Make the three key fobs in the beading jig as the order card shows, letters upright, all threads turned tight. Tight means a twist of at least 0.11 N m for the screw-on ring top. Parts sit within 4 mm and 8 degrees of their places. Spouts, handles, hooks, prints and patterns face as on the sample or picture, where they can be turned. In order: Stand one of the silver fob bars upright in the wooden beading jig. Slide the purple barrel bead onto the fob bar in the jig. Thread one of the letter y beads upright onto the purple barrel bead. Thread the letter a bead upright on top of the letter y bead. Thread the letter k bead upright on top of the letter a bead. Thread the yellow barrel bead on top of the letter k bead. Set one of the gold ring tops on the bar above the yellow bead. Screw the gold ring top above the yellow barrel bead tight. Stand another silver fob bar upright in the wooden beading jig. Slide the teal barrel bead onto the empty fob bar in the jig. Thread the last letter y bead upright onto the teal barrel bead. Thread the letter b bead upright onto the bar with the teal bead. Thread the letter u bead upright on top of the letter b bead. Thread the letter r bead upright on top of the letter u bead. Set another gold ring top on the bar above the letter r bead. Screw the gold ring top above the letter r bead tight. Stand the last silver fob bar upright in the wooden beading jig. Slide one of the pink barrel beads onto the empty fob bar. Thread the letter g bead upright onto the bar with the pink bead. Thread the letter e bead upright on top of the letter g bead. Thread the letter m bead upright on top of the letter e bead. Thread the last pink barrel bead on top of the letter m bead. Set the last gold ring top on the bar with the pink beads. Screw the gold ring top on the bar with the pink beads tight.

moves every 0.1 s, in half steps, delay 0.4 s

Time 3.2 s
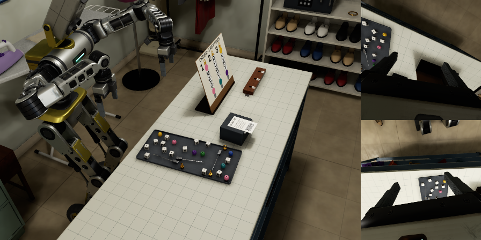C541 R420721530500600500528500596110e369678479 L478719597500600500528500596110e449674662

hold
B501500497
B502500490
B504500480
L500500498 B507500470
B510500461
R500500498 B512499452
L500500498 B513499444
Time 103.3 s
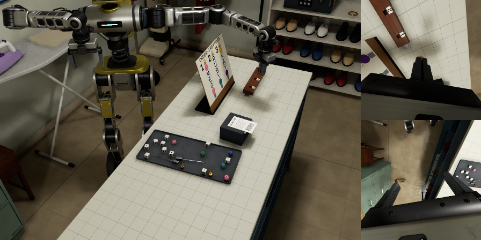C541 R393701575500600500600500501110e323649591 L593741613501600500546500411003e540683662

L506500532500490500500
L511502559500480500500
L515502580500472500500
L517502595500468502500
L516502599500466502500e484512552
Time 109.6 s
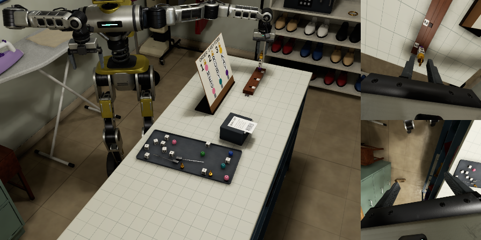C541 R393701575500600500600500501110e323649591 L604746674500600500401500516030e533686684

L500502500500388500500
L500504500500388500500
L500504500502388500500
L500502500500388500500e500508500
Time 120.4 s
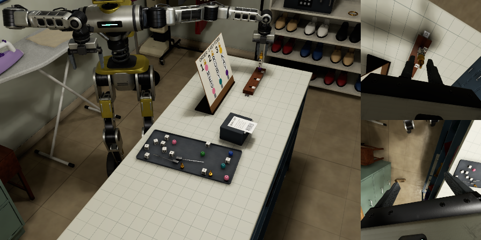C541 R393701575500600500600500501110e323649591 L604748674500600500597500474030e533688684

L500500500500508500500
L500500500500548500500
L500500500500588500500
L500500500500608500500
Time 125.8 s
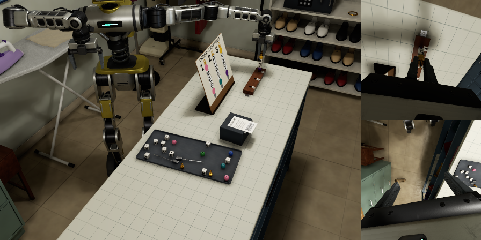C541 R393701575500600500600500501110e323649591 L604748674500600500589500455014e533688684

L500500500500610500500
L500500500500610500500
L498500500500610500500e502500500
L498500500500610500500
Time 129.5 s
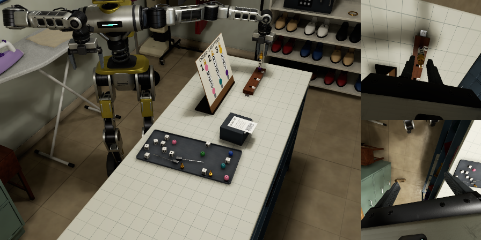C541 R393701575500600500600500501110e323649591 L604748674500600500592500461030e533688684

hold
hold
hold
L500500500500508500500
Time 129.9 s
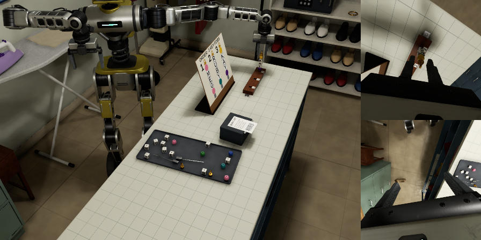C541 R393701575500600500600500501110e323649591 L604748674500600500598500478030e533688684

L500500500500546500500
L500500500500588500500
L500500500500608500500
L500500500500612500500e498504500
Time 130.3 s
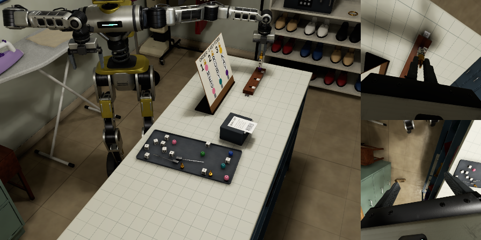C541 R393701575500600500600500501110e323649591 L604748674500600500597500477014e533688684

L500500500500612500500
L500500500500612500500
L500500500500612500500
L500500500500612500500
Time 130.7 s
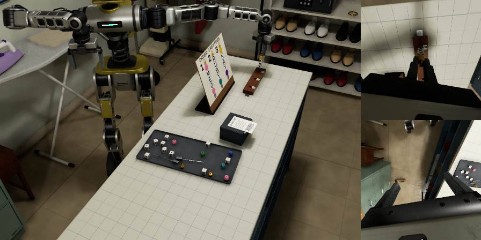C541 R393701575500600500600500501110e323649591 L604748674500600500564500424014e533687684

L500500500500612500500e498502500
L500500500500612500500
L500500500500612500500
L500500500500612500500
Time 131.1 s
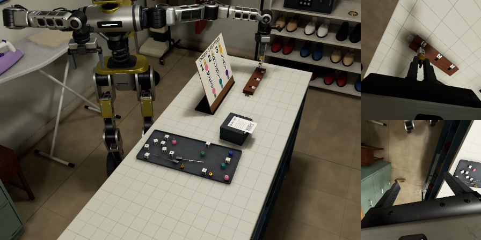C541 R393701575500600500600500501110e323649591 L604748674500600500487500401014e533687684

L500500500500614500500e498502500
L500500500500612500500
L500500500500608500500
L500500500500598500516
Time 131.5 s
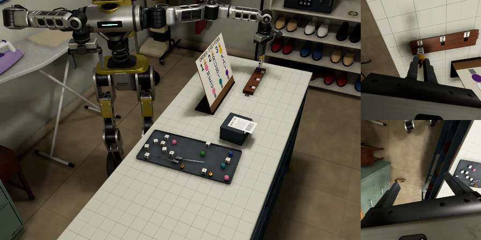C541 R393701575500600500600500501110e323649591 L604748674500600500417500444014e533687684

L500500500500562500500
hold
L498500500500504500500
hold
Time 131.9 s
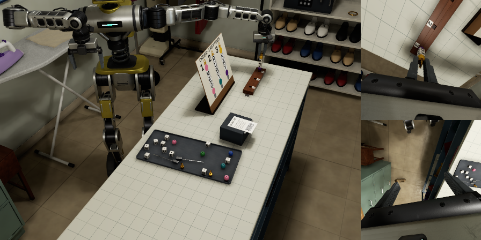C541 R393701575500600500600500501110e323649591 L604748674500600500402500521014e533687684

hold
hold
L500500500500452500500
L500500500500406500500e502506498
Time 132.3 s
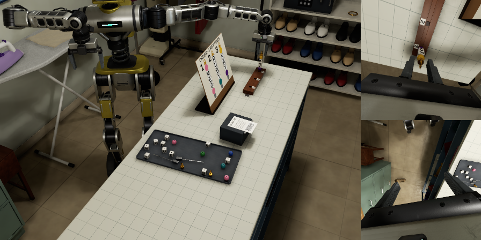C541 R393701575500600500600500501110e323649591 L604748674500600500408500539030e533686684

L500500500500390500500
L500500500500388500500
L500500500500388500500
L502500500500388500500e500504498
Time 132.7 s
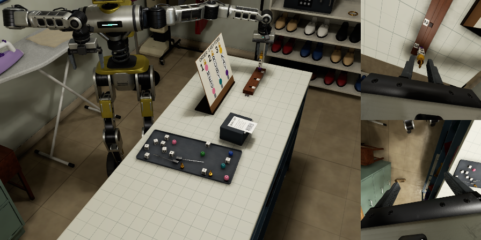C541 R393701575500600500600500501110e323649591 L604748674500600500401500516030e533686684

L500500500500388500500
L500500500500388500500
L500500500500388500500e498504502
L500500500500388500500
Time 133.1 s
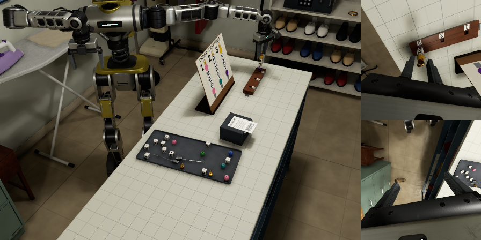C541 R393701575500600500600500501110e323649591 L604748674500600500421500438030e533687684

L500500500500388500500
L500500502502388500500
L500500500500388500500e500506500
L500500498500390500500
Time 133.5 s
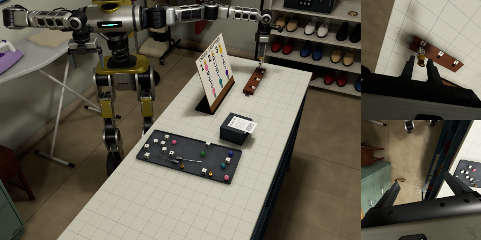C541 R393701575500600500600500501110e323649591 L604748674500600499493499400030e533687684

L500500500500404500500
L500500500500424500500
L500500500500456500500
hold
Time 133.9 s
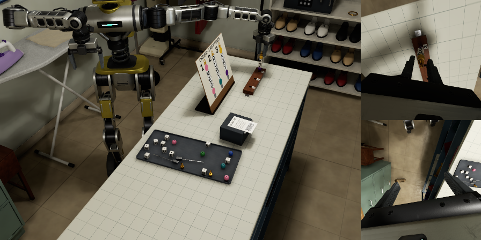C541 R393701575500600500600500501110e323649591 L604748674500600500570500428030e533688684

L500500500500498500500
L500500500500500500479
hold
hold
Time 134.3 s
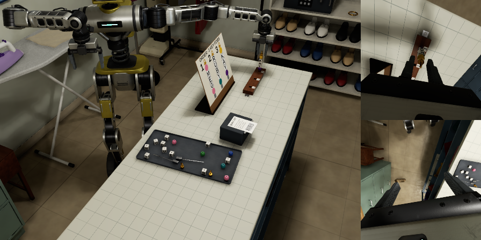C541 R393701575500600500600500501110e323649591 L604748674500600500594500467030e533688684

hold
hold
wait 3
L500500500500508500500
L500500500500546500500
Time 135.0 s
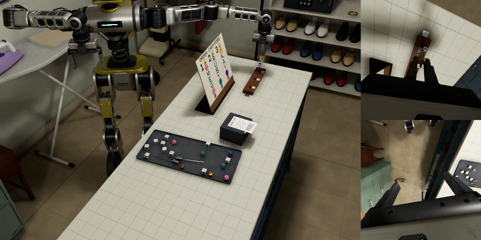C541 R393701575500600500600500501110e323649591 L604748674500600500594500467014e533688684

L500500500500588500500e500504500
L500500500500608500500
L500500500500612500500
L500500500500612500500
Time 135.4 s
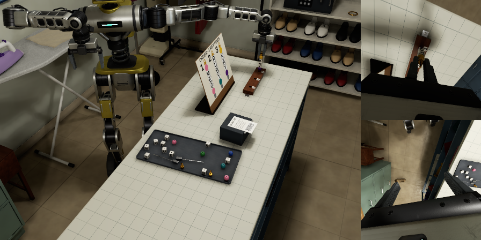C541 R393701575500600500600500501110e323649591 L604748674500600500592500461014e533688684

L500500500500612500500
L500500500500612500500e498506500
L500500500500612500500
L500500500500612500500
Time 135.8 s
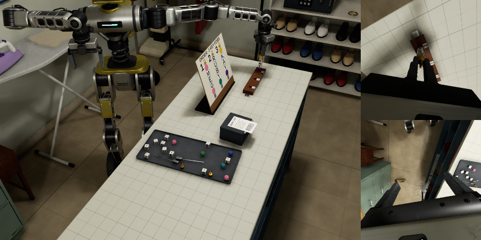C541 R393701575500600500600500501110e323649591 L604748674500600500537500407014e533688684

L500500500500612500500
L500500500500612500500
L500500500500612500500
L500500500500612500500e502502498
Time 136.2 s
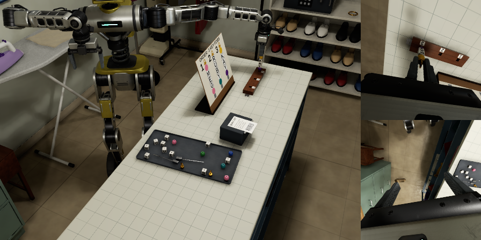C541 R394701575500600500600500501110e323648591 L604748674500600500456500410014e533688684

L500498500500610500500
L500498500500596500500
L500500500500578500516
L500500500500544500500
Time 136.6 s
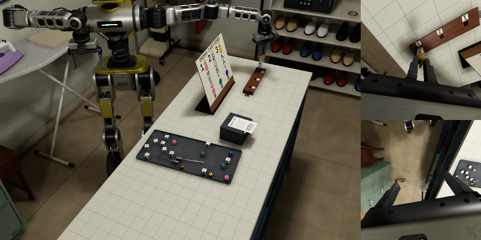C541 R393701575500600500600500501110e323649591 L604748674500600500404500473014e533686684

L500500500500516500500
hold
hold
hold
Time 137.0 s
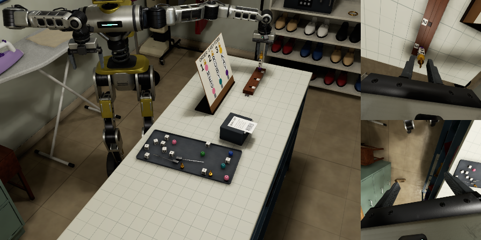C541 R393701575500600500600500501110e323649591 L604748674500600500407500537030e533686684

L500498500500452500500e500506500
L500498500500406500500
L500498500500390500500
L500498500500388500500
L500498500500388500500e500504500
